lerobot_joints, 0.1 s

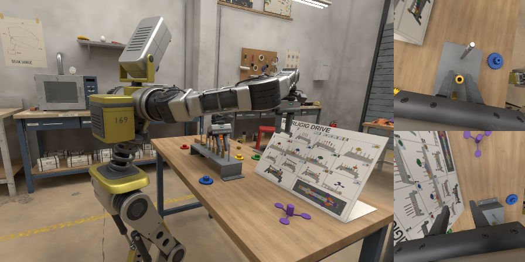R joints 118 69 -106 84 -81 102 -58, 441 -443 244, 0 0 -100, -95 31 0, 44. L joints 94 -7 -102 74 -69 58 -34, 384 -190 112, -14 -40 -91, -95 32 0, 26. Torso joints 404. Base. Camera -360 -775 407, 68 70 -22, 72 -69 2
{"right_j1.pos": 118.3, "right_j2.pos": 68.9, "right_j3.pos": -105.9, "right_j4.pos": 83.7, "right_j5.pos": -81.2, "right_j6.pos": 101.6, "right_j7.pos": -57.6, "right_grip.pos": 40, "left_j1.pos": 93.9, "left_j2.pos": -6.6, "left_j3.pos": -102.0, "left_j4.pos": 74.3, "left_j5.pos": -68.6, "left_j6.pos": 57.7, "left_j7.pos": -34.4, "left_grip.pos": 23, "t1.pos": 403.5, "forward.pos": 0.0, "left.pos": 0.0, "turn_left.pos": 0.0}

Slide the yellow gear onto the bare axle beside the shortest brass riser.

{"right_j1.pos": 117.7, "right_j2.pos": 68.3, "right_j3.pos": -105.9, "right_j4.pos": 84.1, "right_j5.pos": -81.1, "right_j6.pos": 101.0, "right_j7.pos": -56.7, "right_grip.pos": 40, "left_j1.pos": 97.0, "left_j2.pos": -5.4, "left_j3.pos": -99.4, "left_j4.pos": 75.5, "left_j5.pos": -66.7, "left_j6.pos": 60.7, "left_j7.pos": -33.7, "left_grip.pos": 23, "t1.pos": 403.6, "forward.pos": 0.0, "left.pos": 0.0, "turn_left.pos": 0.0}
